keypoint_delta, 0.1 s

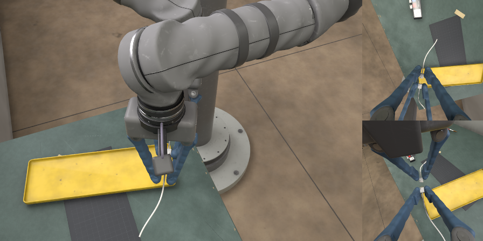R -24 554 363, -7 72 -69, -99 0 10, 10. L -30 543 307, -1 100 -7, -99 0 11, 9. Camera 1505, 0 79 61, 100 0 0

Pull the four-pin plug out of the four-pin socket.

R501499511491500501509500499 L500500500509500499491500501
